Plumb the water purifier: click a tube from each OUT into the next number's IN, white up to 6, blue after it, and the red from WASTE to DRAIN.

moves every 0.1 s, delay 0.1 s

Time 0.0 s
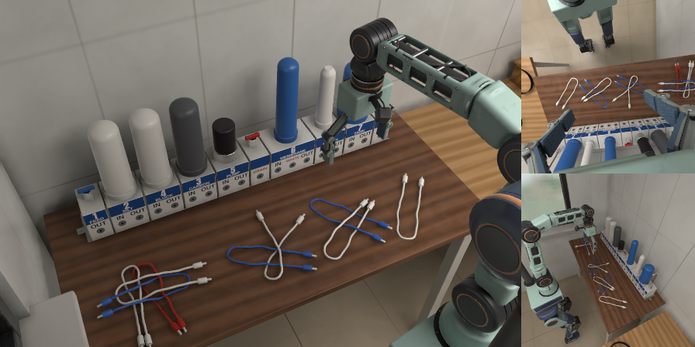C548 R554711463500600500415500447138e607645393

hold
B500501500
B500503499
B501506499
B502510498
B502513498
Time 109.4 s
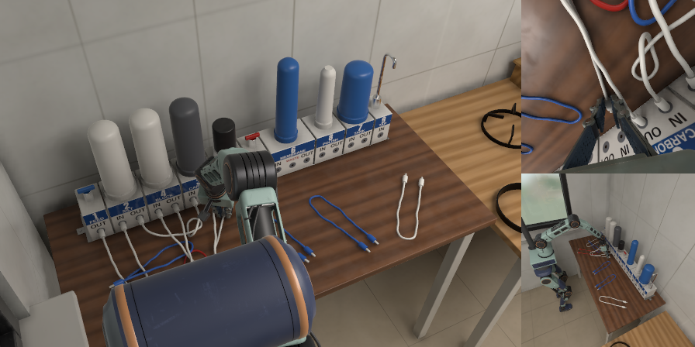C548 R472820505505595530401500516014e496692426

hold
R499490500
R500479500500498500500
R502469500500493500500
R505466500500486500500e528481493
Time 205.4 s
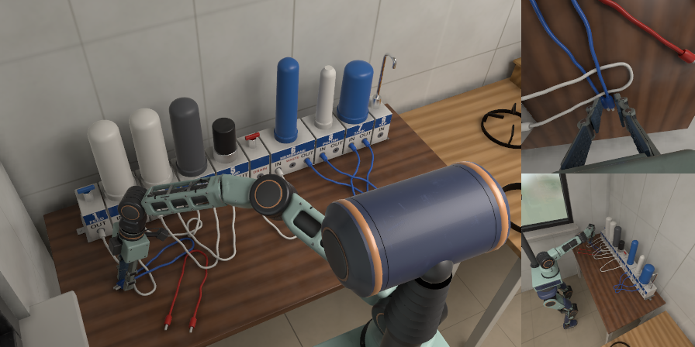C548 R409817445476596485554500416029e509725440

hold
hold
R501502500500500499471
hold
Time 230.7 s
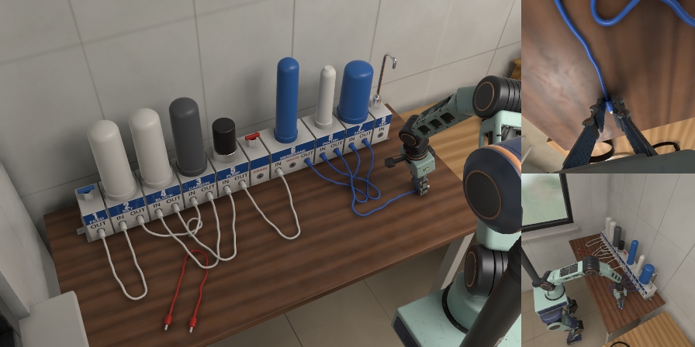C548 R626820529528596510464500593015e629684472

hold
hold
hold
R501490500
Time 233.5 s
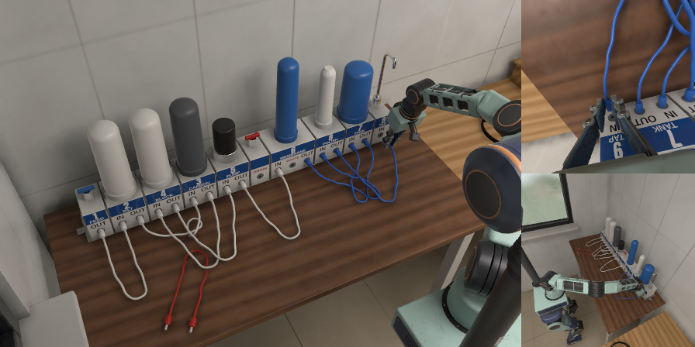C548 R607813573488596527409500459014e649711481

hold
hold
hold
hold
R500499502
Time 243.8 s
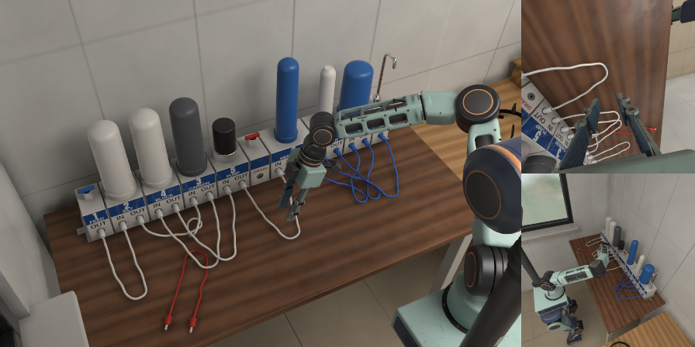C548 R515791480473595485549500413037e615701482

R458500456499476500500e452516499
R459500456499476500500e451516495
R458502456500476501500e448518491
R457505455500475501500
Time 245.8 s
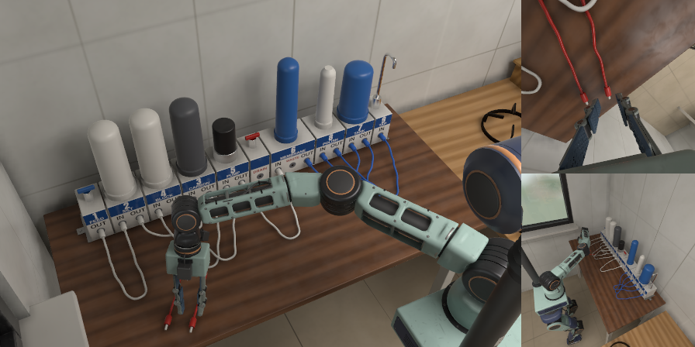C548 R457807419497595469599500490037e546730448

R499521499500502500500
R500521499500502500500
R500518499500502500500
R500515500
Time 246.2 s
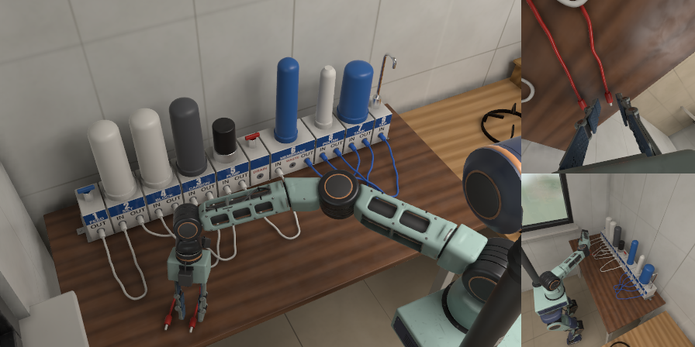C548 R457816418496595469599500487037e545734448

R500511500
R500507500
R500503500
hold
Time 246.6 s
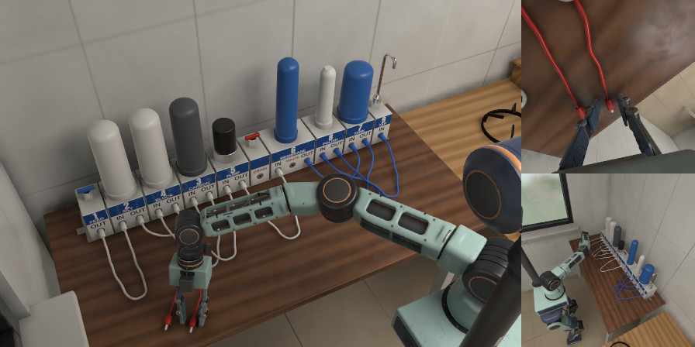C548 R457820418496595469599500486037e545736448

hold
R500502500500500500463
hold
hold
hold
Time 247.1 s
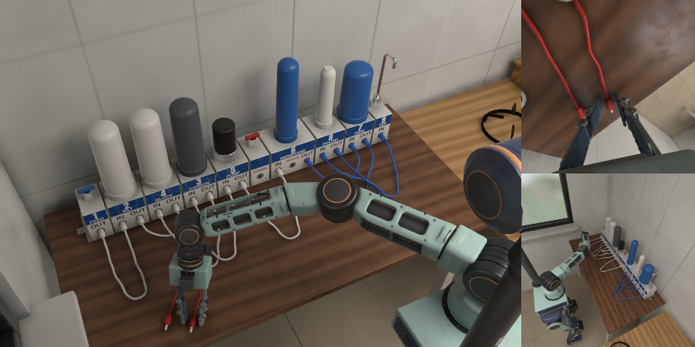C548 R457820418496595469599500486023e545736448

hold
hold
hold
hold
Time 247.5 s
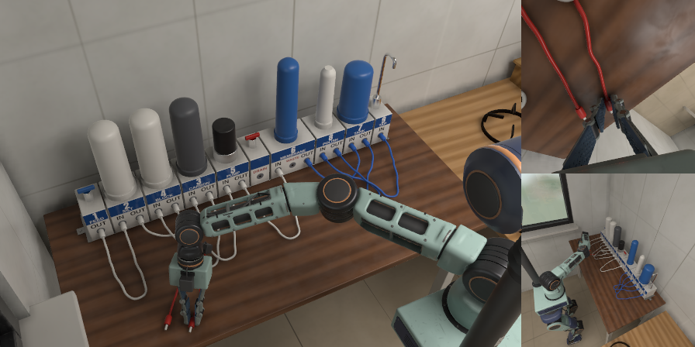C548 R457820418496595469599500486014e545736448

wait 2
R500489500
R503476502
R511463512500502500500e514479519
R520457523500505500500e523474530
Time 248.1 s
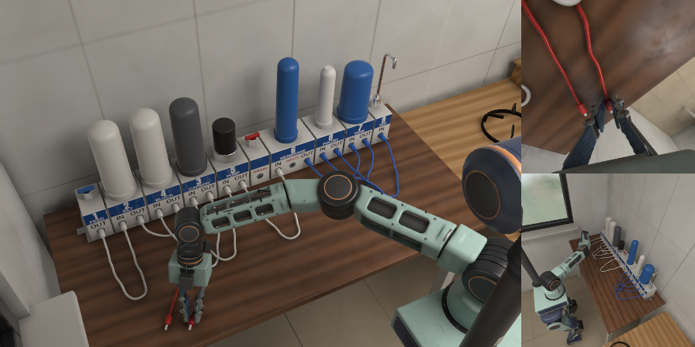C548 R458813419496595470599500486014e548730452

R528458533500510500500e534469537
R534461538499515499500e544468539
R538463542499520499500e551467538
R539466543499525499500e554466532
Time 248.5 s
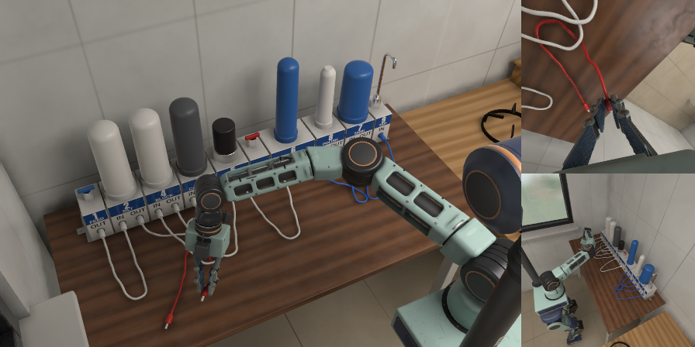C548 R471795433489595471595501468014e567715469

R539469542499527499500e555466525
R538469541499527499500e555468518
R538468542499527500500e555468512
R538469541499526500500e554469506
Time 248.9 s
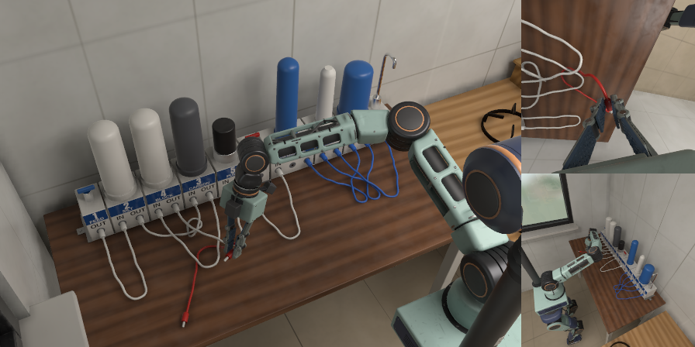C548 R488781452478595477574501432014e593700477

R537469540498526501500e554470501
R536467539498527502500e554471496
R537463539498528503500e554471490
R535460535498526504500e551472484
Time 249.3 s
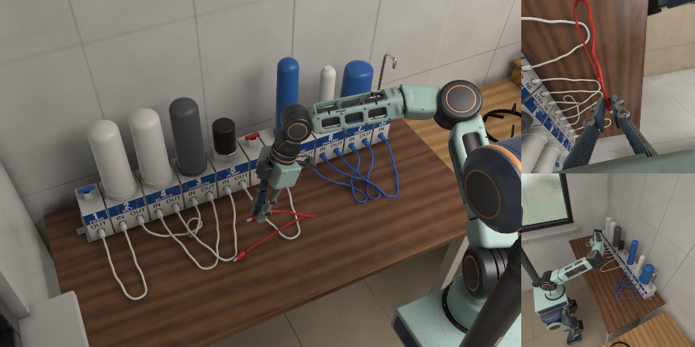C548 R505766470467593486540500408014e618687475

R531456531498526505500e547471478
R530452529499527506500e545469472
R528449525500527507500
R526446523500527506500
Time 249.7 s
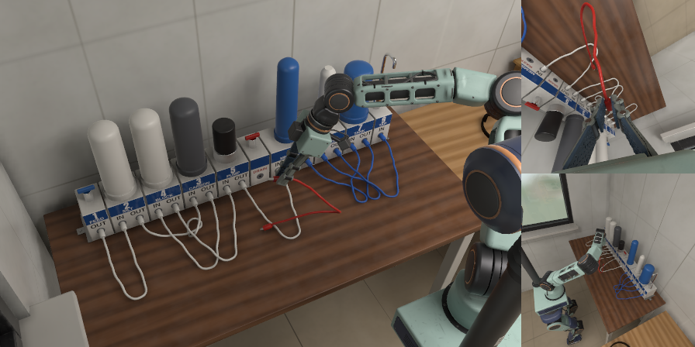C548 R519746483456590500499500400014e638673462

R523446519500527505500
R521446520501527503500e512470458
R523453526501527501500
R523469533500527500500
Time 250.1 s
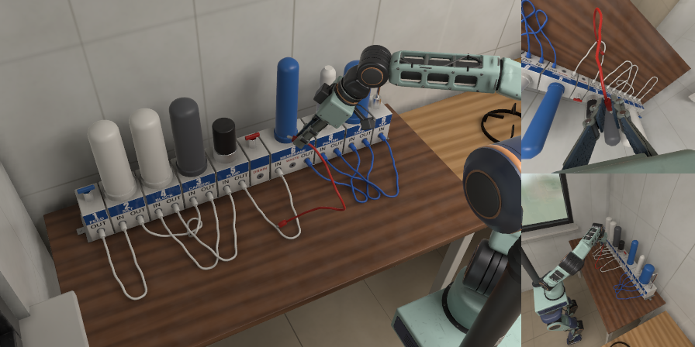C548 R530722492454586521459500409014e643660444

R516505533500527500500
R508539530500527499500
R500557525499526498500e464492497
R498561522497525497500e461501512
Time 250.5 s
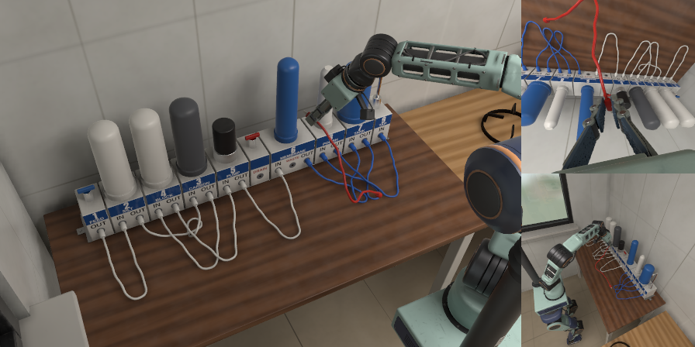C548 R536729506467587536426499433014e633655438

R498561521496521497500e465512526
R498562520494515496500e471521537
R498565521493509496500e475529543
R498566521493505496500e480535544
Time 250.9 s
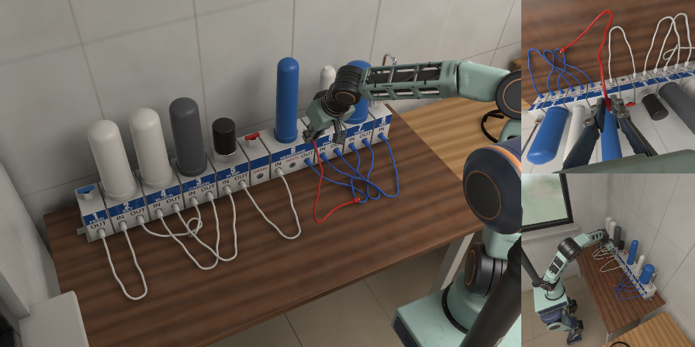C548 R535755515482592536410500457014e620663453

R498565520494501497500
R498566520496499498500
R498565521498499499500
R498563520e485538528
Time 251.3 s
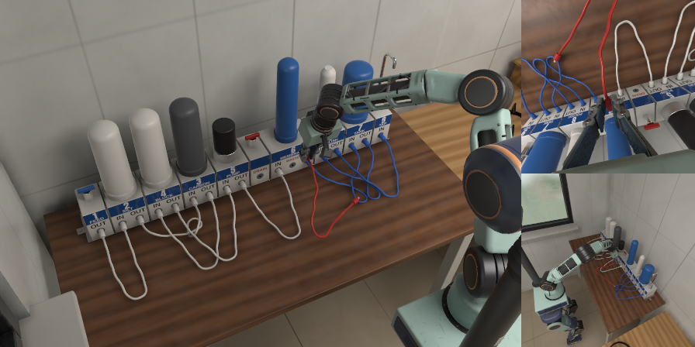C548 R535783525487595529408500460014e613679469

R496556519e487537524
R495549518e486534519
R493539517e487530515
R492529516
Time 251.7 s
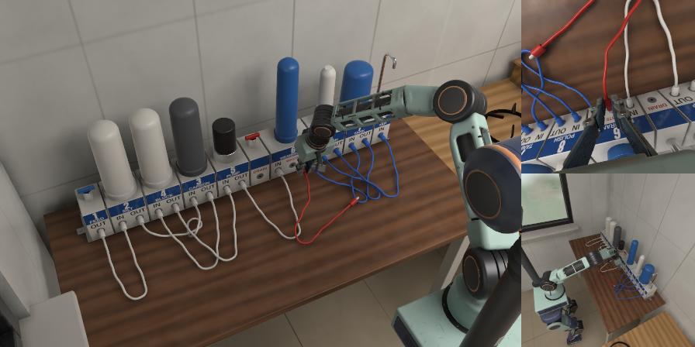C548 R533806534487595528408500460014e607694478

R493518514
R495510510
R497505505
hold
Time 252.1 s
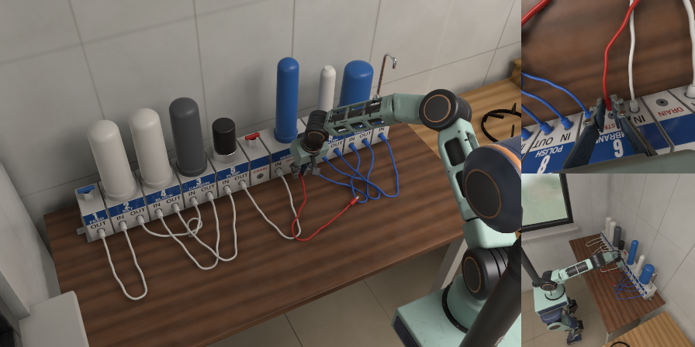C548 R531813539487595529409500459014e605701480

hold
hold
R500499501
hold
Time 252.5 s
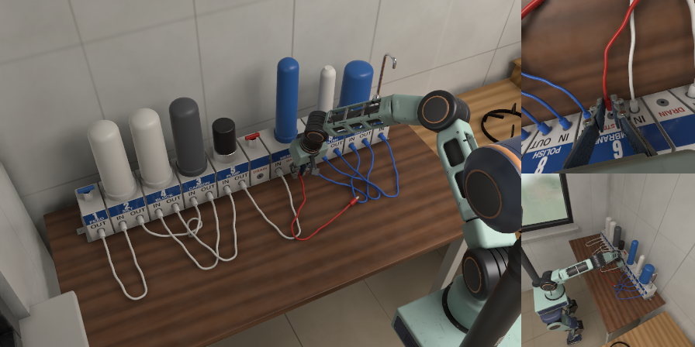C548 R531813539487595529409500459014e605701480

R499499502
R498500503
R498499504
R498499504
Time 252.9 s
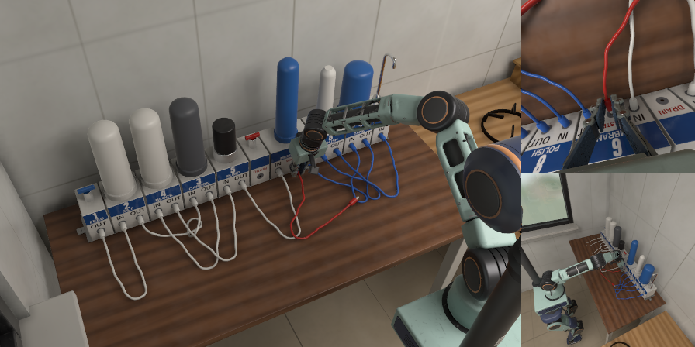C548 R530812541487595529409500459014e604702481

R498499504
R498500505
hold
hold
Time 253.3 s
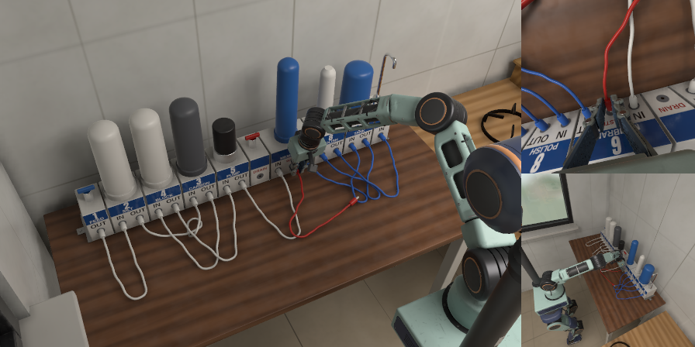C548 R530812542487595528409500459014e604703481

hold
R497498505
R496497508502500501500
R495497510
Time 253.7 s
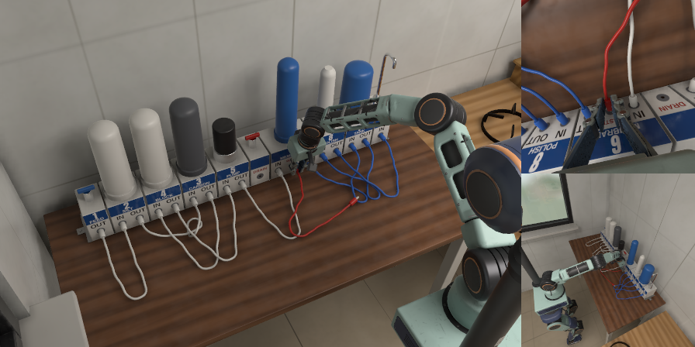C548 R529812543487595528409500459014e603703481

R494496511503500501500
R494496513503500502500
R493495514504499502500
hold
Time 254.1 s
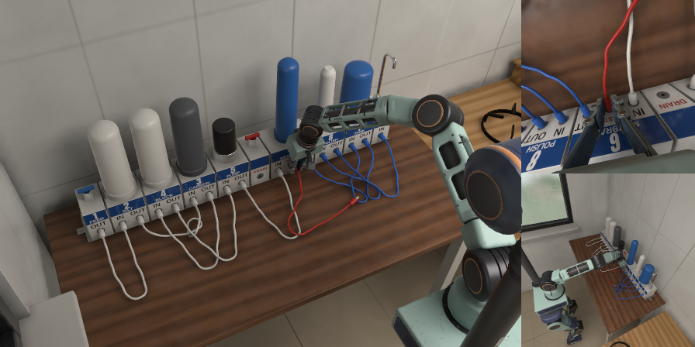C548 R529813544487595529409500459015e602705481

hold
R496495506503500502500
R499496502502500502500
R500496499501500501500
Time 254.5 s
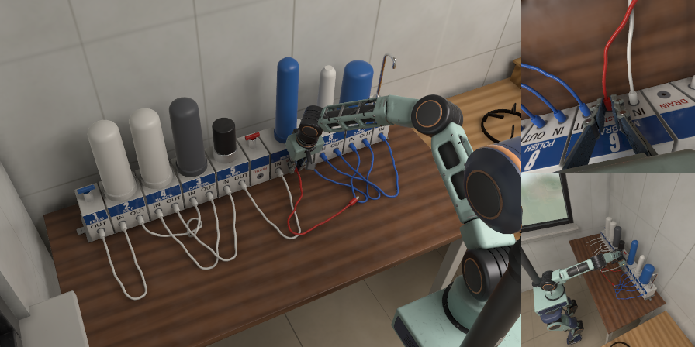C548 R528813544487595529409500459014e602704481

R501497498
hold
hold
R500498500500500500500
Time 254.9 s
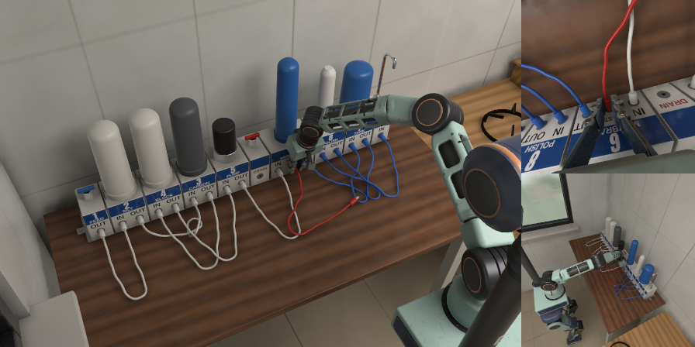C548 R528813544487595529409500459014e602704481

R499499501499500500522
hold
R499499501
hold
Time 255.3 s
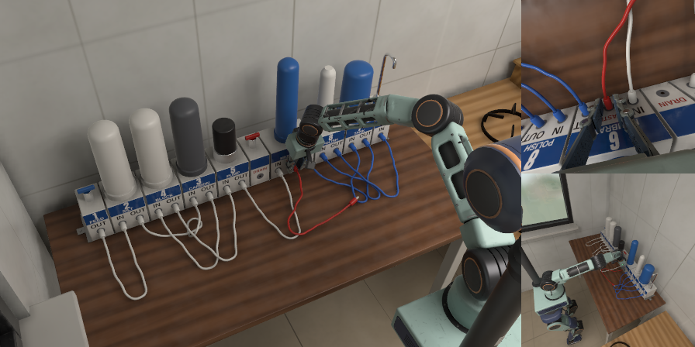C548 R528812545487595529409500459036e602705481

hold
hold
R501499499
R503490495e507492498
R507479490501501500500e512482495
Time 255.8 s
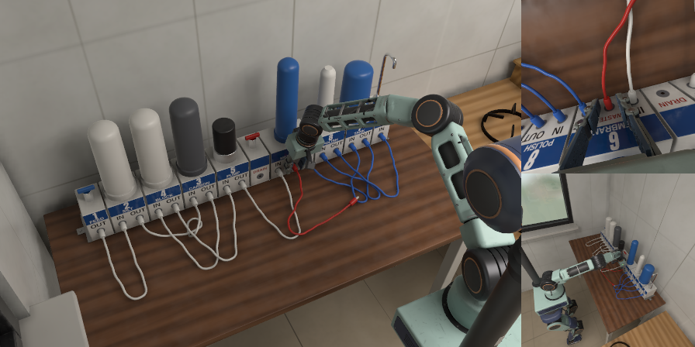C548 R528812544487595529409500459037e603703481

R517470484501507500500e514467488
R525467480500514500500
R532476477499523500500
R536487475499531500500
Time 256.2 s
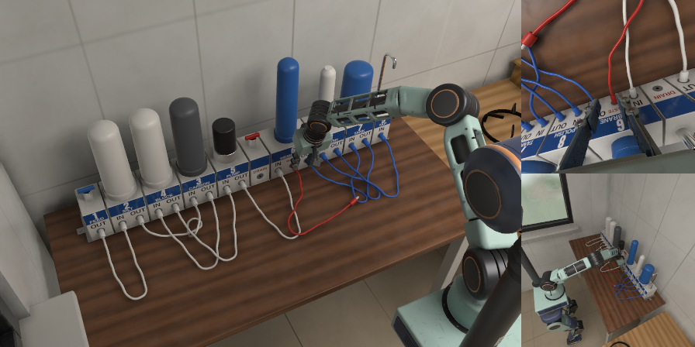C548 R537799537491594532404500474037e608687474

R538495475499533500500
R538499475498533500500e499480484
R539502475498534500500e499485487
R537504477499533499500e498488489
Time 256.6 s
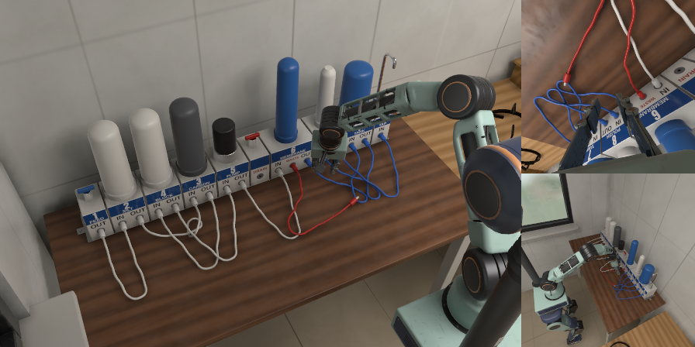C548 R553797525506595531403499523037e608676465

R533508478499531499500
R529512481499527500500
R524516485499519500500
R519518488499511499500
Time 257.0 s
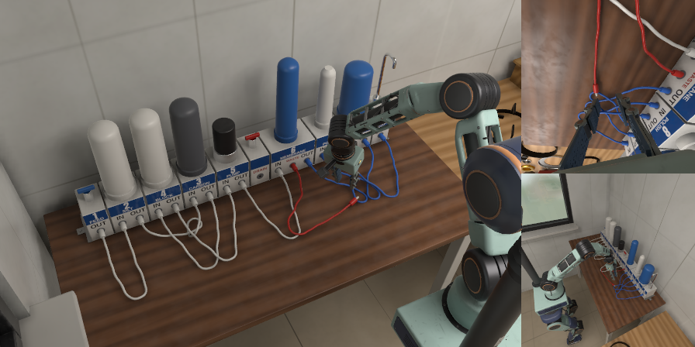C548 R567801516518595525421499561037e607673463

R511517493499505499500
R503513498500501500500
R501506500
hold
